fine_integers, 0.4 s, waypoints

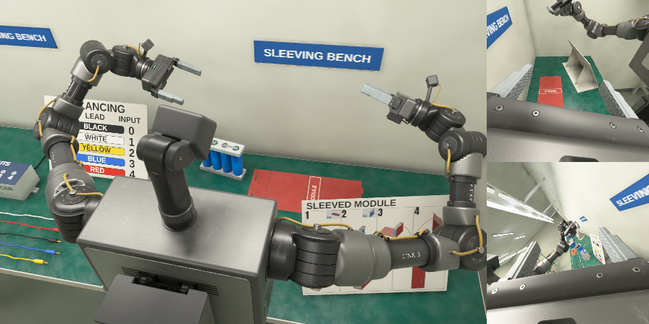R 541 -332 531, 23 94 25, 85 -7 -53, 96. L 534 159 486, -10 -97 -24, -98 14 -17, 110. Base. Camera -385 -274 1185, 67 21 -71, 24 -97 -6
54078,-33244,53069,-12951,-5151,-10413,9600,53401,15888,48635,11927,-15729,11304,11000,0,0,0

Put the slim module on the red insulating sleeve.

57661,-23955,49341,-10700,-8999,-7430,9200,53440,15929,48606,11918,-15721,11304,11000,-2,0,2
